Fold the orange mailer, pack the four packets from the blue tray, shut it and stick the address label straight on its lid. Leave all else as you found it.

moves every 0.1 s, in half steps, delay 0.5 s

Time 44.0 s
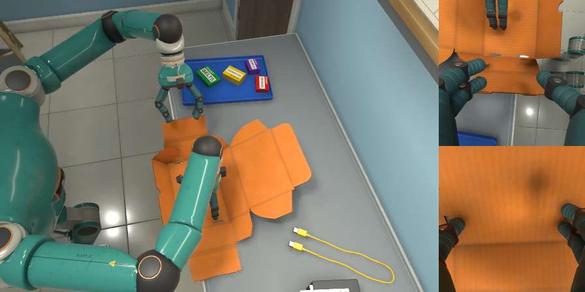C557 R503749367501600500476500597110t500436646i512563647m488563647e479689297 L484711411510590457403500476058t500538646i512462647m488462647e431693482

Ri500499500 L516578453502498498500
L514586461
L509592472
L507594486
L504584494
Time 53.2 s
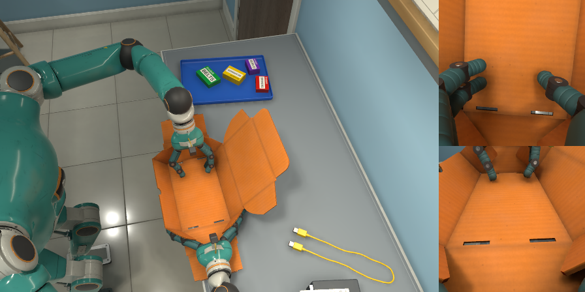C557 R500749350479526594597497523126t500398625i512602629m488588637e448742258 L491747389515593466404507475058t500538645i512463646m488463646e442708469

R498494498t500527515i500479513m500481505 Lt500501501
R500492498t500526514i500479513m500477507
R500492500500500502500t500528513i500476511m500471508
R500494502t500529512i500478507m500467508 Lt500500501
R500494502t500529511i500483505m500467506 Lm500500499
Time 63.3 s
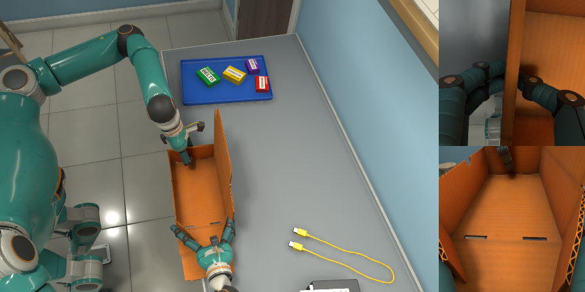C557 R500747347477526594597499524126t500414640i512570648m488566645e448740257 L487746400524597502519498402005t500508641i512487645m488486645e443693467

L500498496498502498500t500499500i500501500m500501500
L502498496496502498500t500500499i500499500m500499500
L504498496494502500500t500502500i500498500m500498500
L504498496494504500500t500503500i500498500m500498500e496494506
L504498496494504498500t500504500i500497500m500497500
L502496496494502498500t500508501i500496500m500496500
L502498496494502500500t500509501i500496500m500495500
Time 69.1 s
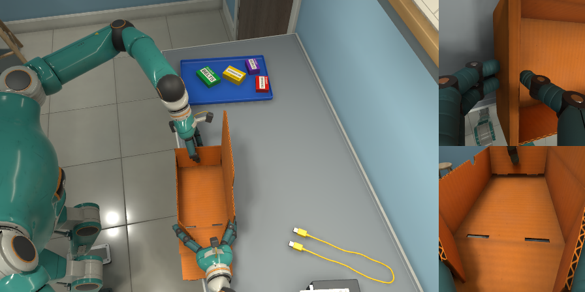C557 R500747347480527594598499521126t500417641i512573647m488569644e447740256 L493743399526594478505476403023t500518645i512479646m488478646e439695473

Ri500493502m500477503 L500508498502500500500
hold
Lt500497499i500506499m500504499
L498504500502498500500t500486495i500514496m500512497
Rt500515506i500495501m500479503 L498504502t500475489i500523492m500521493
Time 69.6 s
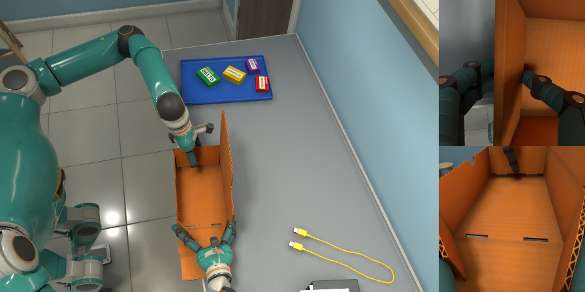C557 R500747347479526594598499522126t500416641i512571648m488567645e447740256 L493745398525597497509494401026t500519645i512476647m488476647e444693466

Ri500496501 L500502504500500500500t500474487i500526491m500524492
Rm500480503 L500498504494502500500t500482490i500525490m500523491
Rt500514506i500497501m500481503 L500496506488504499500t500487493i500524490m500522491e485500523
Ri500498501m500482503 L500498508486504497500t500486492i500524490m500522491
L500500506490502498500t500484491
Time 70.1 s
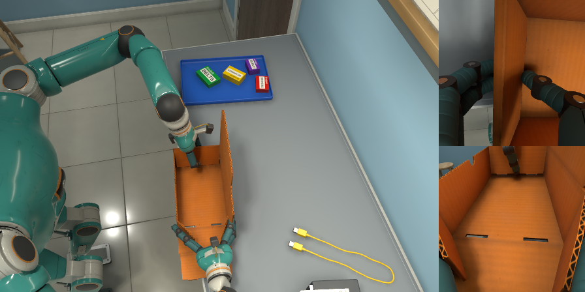C557 R500747347479527594598499522126t500415641i512570648m488567645e448740256 L492746398525597498510495401019t500514643i512478647m488478646e444693466

Rt500513506i500498501m500482503 L500500502t500482490
Lt500481488i500523489m500521491
hold
hold
Ri500496502 L500504498510498501500
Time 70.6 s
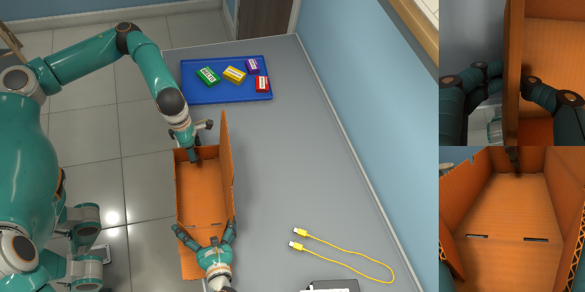C557 R500747347479526594597500522126t500416641i512571647m488568644e448740257 L492746400525596490508488401004t500506641i512486645m488485645e441694471

L500508496522496503500
L500510494530494504500
Rt500514506i500495502m500480504 L500512494530492504500
Ri500494502 L500512496518494503500t500483491i500524489
Ri500493502m500479503 L500510498508498500500
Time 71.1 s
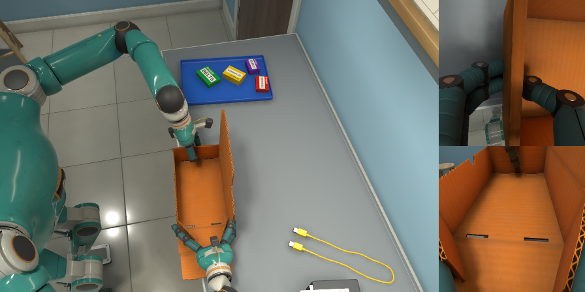C557 R500747347478526594597500523126t500416641i512572647m488568644e448740257 L492746401525597492508489401004t500506641i512486645m488485645e441693470

Rt500515506 L500510500502500500500
hold
hold
Rt500514507i500496502m500480504 L500514500508498502500t500485492i500525488m500522490
Rt500514506 L500516498516496503500
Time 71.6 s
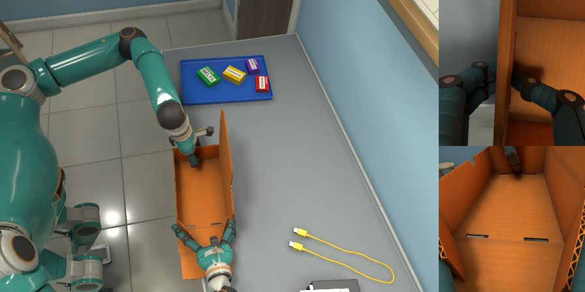C557 R500747347478526594597499522126t500416641i512571648m488568644e448740257 L492747400523597511513508401003t500505639i512485646m488485645e447691461

Rt500513506i500497502m500481504 L500520496520494503500
Rt500514506i500495502m500480504 L500520498518496503500
Rt500515506i500492502m500478503 L498520498510498502500t500484491i500523489m500522490
Ri500490503m500476504
Ri500492503
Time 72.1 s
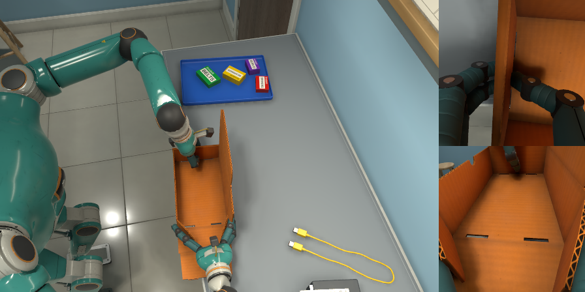C557 R500747347478526594597499523126t500416641i512572647m488568644e448740257 L492747400522596516514513402002t500504639i512485646m488485645e448690458

Ri500494502m500478504
Ri500495502m500479504
hold
Lt500487493i500522490m500521491
L498514500496500500500t500492497i500518493m500516494
Ri500492503m500477504 L498512500492502500500t500496499i500515494m500513495
L498512500492502502500t500498500i500513495m500511496
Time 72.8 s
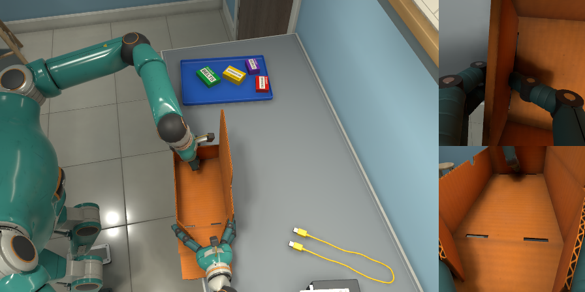C557 R500747347479526594597499522126t500416641i512571648m488568644e448740257 L493747400521595524516521404002t500503638i512485646m488484645e450689453

Lt500499501i500511496m500510497
Lt500500501i500510497m500509497
Lt500500501i500509497m500508497
Li500508497m500507498
Li500508498m500506498
Lt500500501i500506498m500505499
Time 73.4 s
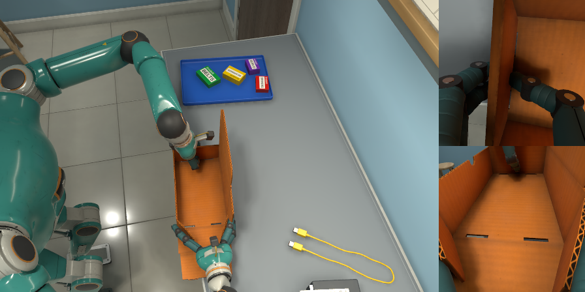C557 R500747347479526594597499522126t500416641i512571648m488568645e448740257 L492747400522596520515517403004t500504639i512484646m488484646e449690456

Lt500501501i500505499m500503499
Lt500502501i500504499
Lm500502499
L500506498t500502500i500503499m500502500
L500506498m500502500
Lt500501500m500502500
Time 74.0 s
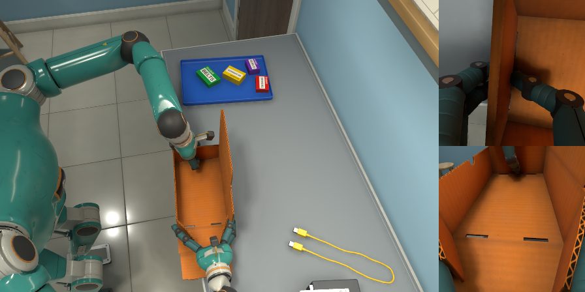C557 R500747347479526594597499522126t500416641i512571648m488568645e448740257 L492747400521596520515517403005t500506641i512484646m488484646e449690456

Li500504500
Lt500501501
Lm500502500
Li500504499
Rt500512506i500494502m500483503 L500504500500500500500t500499500m500503499
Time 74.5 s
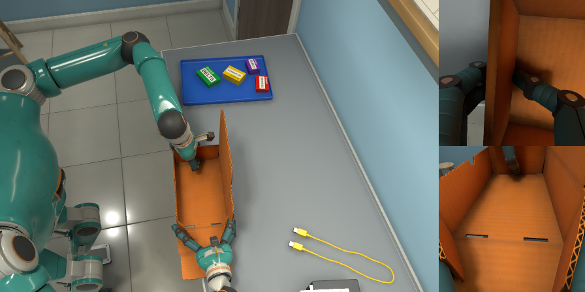C557 R500747347479526594597499522126t500416641i512571648m488568645e448740257 L492748400521596519515516402010t500509642i512482646m488482646e449690456

Rt500504502i500498501m500494502 L500502504488504497500t500497499i500506498m500505499
R498500502500498502500t500499500i500501500m500501500 L500500506474506497500t500496498
R497496488500504502500t500498499i500502499m500502500 L499498510468508496500t500495498i500508498m500507499
R495494472500512500500t500497498i500503498m500503500 L500498508466508496500
R496494464500516500500t500497497i500504497m500504500 L498496508468508496500t500495498m500504499
R496494462500514500500t500499498i500506497m500512498 L498496510468508496500t500494497
R498490456500508500500t500502500i500504498m500509498 L499496510466508496500t500493497
R501484448t500506503i500503499m500505499 L500496508468508496500e462516544
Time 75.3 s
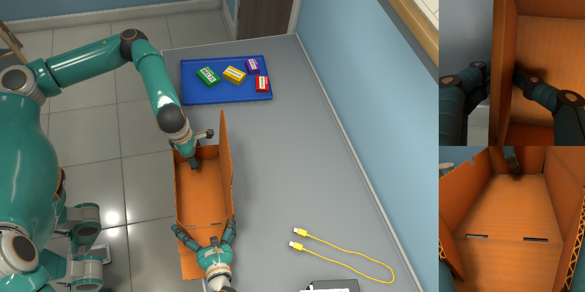C557 R500747347479526594598500522126t500414640i512573647m488569645e447740255 L492748400523597506512503401008t500508642i512483647m488483646e445693465

R503482446t500506504 L500498504480506497500
R503484448t500505504m500499501
R502492468t500503502 L500500500
hold
hold
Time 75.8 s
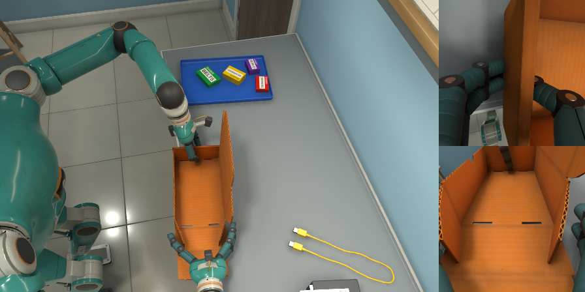C557 R499745336490527596599500511126t500413638i512578644m488580643e438737247 L492747401526593474504472404007t500509643i512486646m488485646e435698479

Li500503500m500503500
hold
hold
L498500500
L496498500
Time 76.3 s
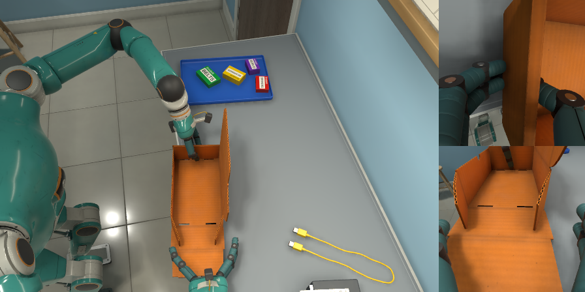C557 R500742327489526596599500511126t500419642i512579644m488579644e437735245 L492746401526591468502467406007t500509643i512486646m488485646e433698480

hold
hold
hold
R492468496494502496500t500507503i500491502m500492503e497468482
R484440493488502491500t500511503i500487503m500487503
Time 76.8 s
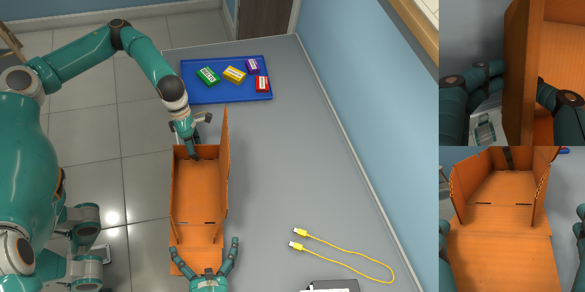C557 R500742327489526596599500511126t500419642i512579644m488579644e437735245 L492746401526591469502467406007t500509643i512486647m488484647e433698480

R476432501483500487500t500511503i500489502
R471440515481500487500t500507501i500488501m500489501
R470450533481502489500t500503500i500488500m500488500
R470462549481502489500t500505500i500488500m500489500
R479476569482502491500t500509500i500489500m500489500
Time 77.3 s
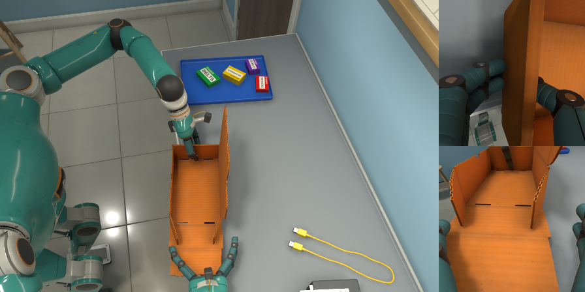C557 R499739327490528595599499511126t500421643i512577645m488578644e436732243 L492746401526591469502467406007t500509643i512486647m488484647e433698480

R488490585486502493500t500510500i500488500m500489500
R491498594486502493500t500509500i500490500m500489500
R493498594486502493500t500508500i500495500m500496500
R495498594488502493500t500508500i500497500m500495500
R497500594490502496500t500509500i500498500
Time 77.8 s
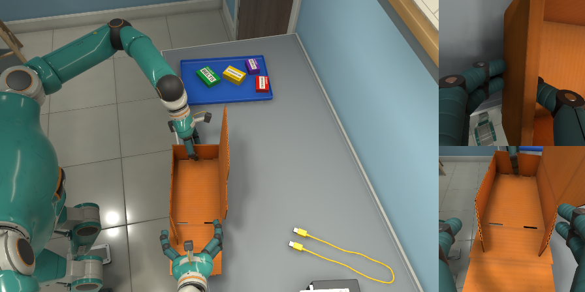C557 R491724335496547588599489511105t500434646i512556647m488557647e439714239 L491746401526591469502467406007t500509643i512486647m488484647e433698480

R499500594490502498500t500499500m500499500
R503500594490502498500t500502500i500495500m500496500
R503502594490502498500t500504500i500499500m500499500
R503502592492502498500
R504506584494502498500i500499500m500498500
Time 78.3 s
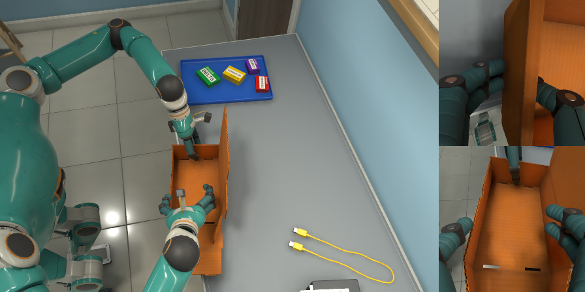C557 R490724360500558581598484511081t500448646i512546647m488546647e456712253 L491746401526591469502467406007t500509643i512486647m488484647e433698480

R502512574t500506500i500496500m500495500
R501516566t500501500i500501500m500501500
R501516556
R500510534
hold
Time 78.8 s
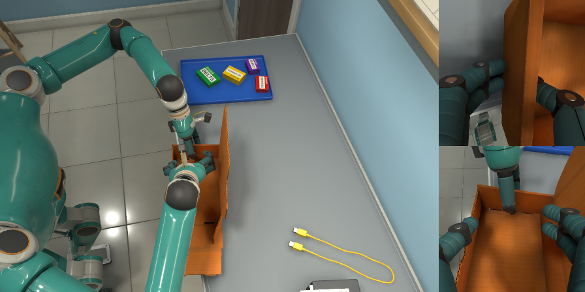C557 R491724386503565576598483511073t500453646i512543647m488543647e472713276 L491746401526591469502467406007t500509643i512486647m488484647e433698480

hold
hold
R500500500
hold
R498504500500506500500 L500500500506500500500
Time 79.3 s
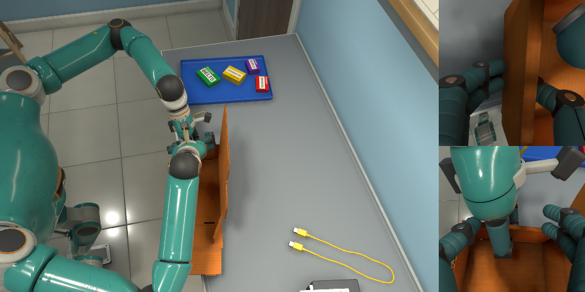C557 R491728400503566575598483511071t500455646i512543647m488544647e476715287 L491746401526591469502467406007t500509643i512486647m488484647e433698480

R494512500500514500500 L500502498518500501500
R494518500500514500500 L500500496518500499500
R498518500500508500500 L500500498
R500518500e498502496 L500500500502500500500
R500520500
R500518500
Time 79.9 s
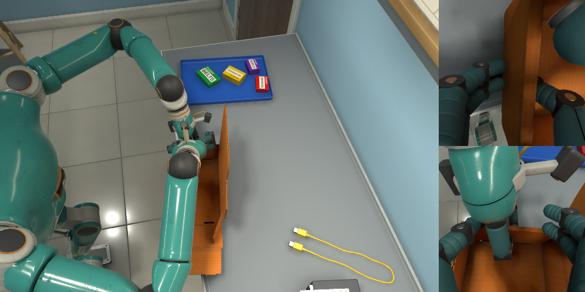C557 R491729400506566575598483507072t500455646i512544647m488544647e475715286 L491746402526593472502471404007t500509643i512486647m488484647e435697478

Li500505499m500505499
Rt500499500
Rm500499500
Rm500498500
hold
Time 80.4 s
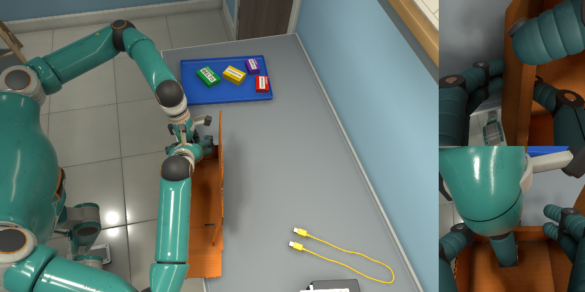C557 R490732400510565575599483502072t500455646i512544647m488545647e475716286 L492747401526594478502477403007t500509643i512485647m488484647e437696476

Rt500498500
Lt500494497
L498498498t500495498
Rt500498500m500497500 Lt500496499i500504499
hold
Lm500504498
Rt500497500
hold
Lm500504499
Lt500497498
R500516498t500498501
R500520498
R500524498t500497501
R500526498t500497501m500497500
R500528498
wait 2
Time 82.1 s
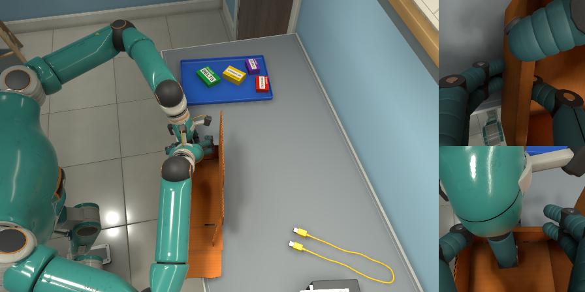C557 R490732400510565575599483502072t500455645i512544647m488544647e475716286 L491747401526594478502477403008t500509644i512485648m488483647e437696476

hold
R500516496 Lt500494497i500506498m500506498
R500504494t500495501 Lt500493497
R500494494t500495500 Lt500492497
R500486494
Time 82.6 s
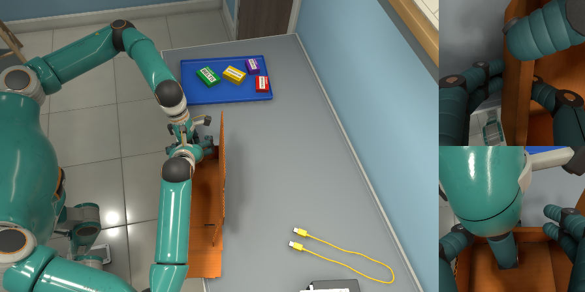C557 R490732400509564576599484502071t500456646i512544647m488545647e475717285 L491747401526594478502477403008t500509643i512485648m488483648e437696476

R500488494t500501499i500498500
R500498494i500501500m500502500
R500510496
R500516498i500501500
R500522498t500501500
R502528498
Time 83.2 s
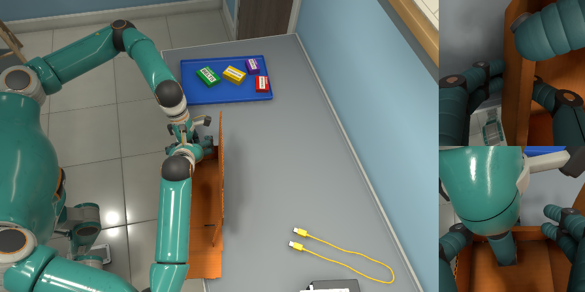C557 R490730399510566575599483502074t500452646i512544647m488542647e475715285 L491746401526594478502477403007t500508644i512485648m488484647e437696476

R502528496496500498500
R504526496t500500501 L502502500
hold
hold
hold
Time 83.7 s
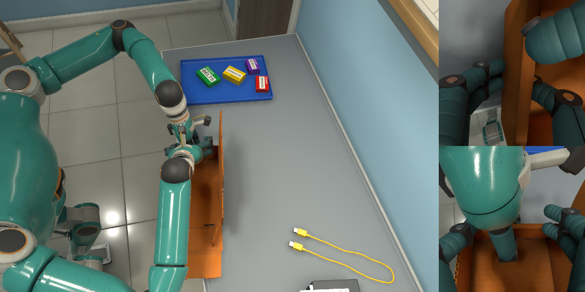C557 R490731399509565576599484502072t500455645i512544647m488544647e474716284 L491746401526594478502477403007t500508644i512485648m488484647e437696476

Rt500498501
hold
L502502500
Rt500498501
hold
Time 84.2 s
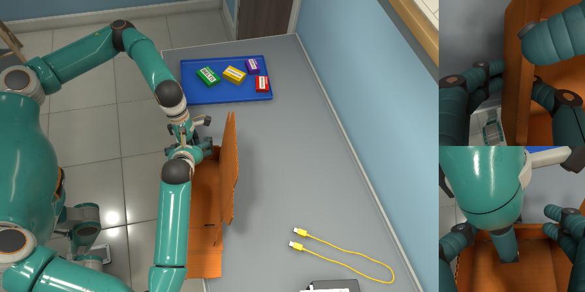C557 R490731399509564576599485502071t500456645i512544647m488544647e474717284 L491746401526594478502477403007t500508644i512485648m488484647e437696476

Rt500497501
hold
Lt500495497i500505498
Rt500496500 Lt500496498m500504499
Lt500498499i500504499
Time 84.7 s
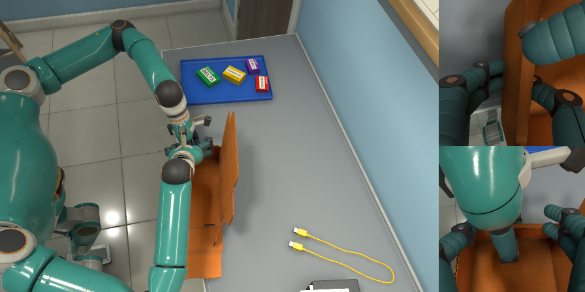C557 R490731399509564576599485502071t500456646i512544647m488544647e474717284 L491747401526594478502477403007t500508644i512485648m488484647e437697476

hold
Lt500498500
Lt500499500
hold
Lm500503499
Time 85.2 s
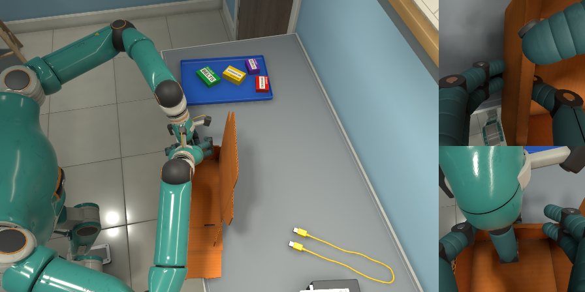C557 R490731399509564576599485502072t500455646i512544647m488544647e474717284 L491747401526594478502477403007t500509644i512485648m488484647e437696476

Li500503499
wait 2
R504526498494496496500
R508528500494492498500
R508530500494490500500
R508530500494490500500t500497500m500501500
R506534498
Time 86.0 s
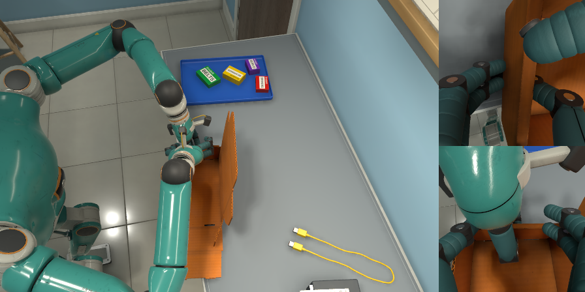C557 R490731399509564576599485501072t500455646i512544647m488544647e474716284 L491746401526594478502477403008t500510644i512486648m488484647e437696476

R504536498
R502540498
R502542496m500502501
hold
R504542496
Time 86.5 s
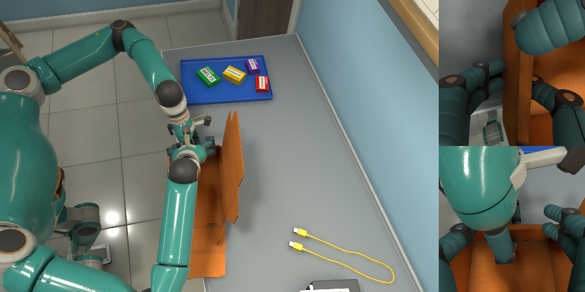C557 R491732399503565576599488507073t500454645i512544647m488543646e475717286 L491747401526594478502477403009t500510644i512484648m488484647e437697476

Rt500498501
Rm500502502
hold
Li500505498
hold
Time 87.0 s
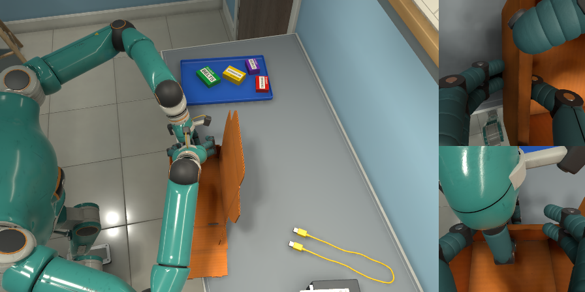C557 R491732399503564577599487506073t500454645i512544647m488544646e475717285 L491747401526594478502477403009t500510644i512484648m488484647e437697476

hold
R504546498
R504548498t500499501
R504552498
R504554498 Lm500503499
Rt500499500
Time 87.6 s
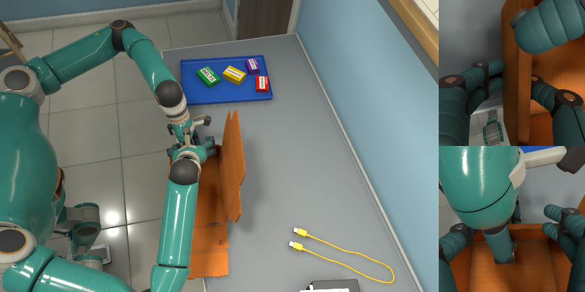C557 R491732399503564577599487506073t500454645i512544647m488544647e474717285 L491747401526594479502477403009t500510644i512484648m488484647e437697476

Rm500501500
hold
hold
Rt500498501m500499500
hold
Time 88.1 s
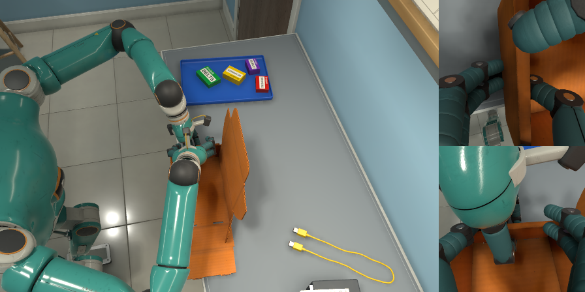C557 R491733399503564577599488506073t500455646i512544647m488546647e474718285 L491747401526594479502477403009t500510644i512483648m488484647e437697476

hold
R504520498496498498500m500498501 Lt500495498i500508498m500504499
R502496498498498498500t500497502 Lt500490495i500511497m500507498
R502490500496490498500m500497500 Lt500488493i500513495m500509497
R502488502494480496500m500498500 Lt500488493
R500490504492476498500 Li500512496
R500494504490478500500t500501499 Lt500488494
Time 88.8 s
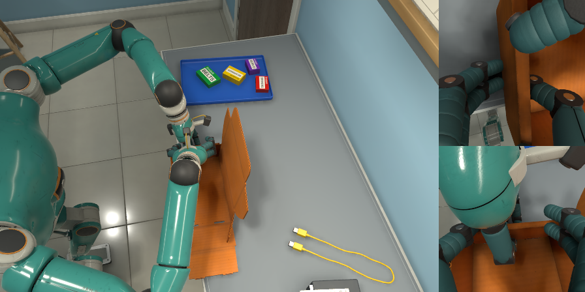C557 R491733399502565576599489507073t500455645i512544647m488546647e474718285 L491747401526594478502477403009t500509644i512483648m488484647e437697476

R500504502494486500500t500502499m500501500e505488512 Li500510497
R500516500t500502499
R500520498
R500520498
R502516500
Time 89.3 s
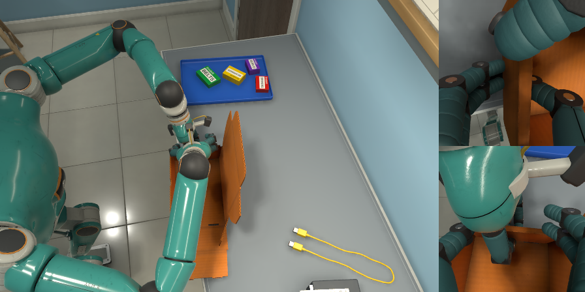C557 R491730399491569572597490523074t500453647i512544647m488543647e476715290 L492747401526594478502477403006t500508643i512485648m488485647e437697476

Rt500501500m500499500
hold
hold
R500492500 Lt500491495i500509497m500507498
R500474500 Lt500492496i500508497
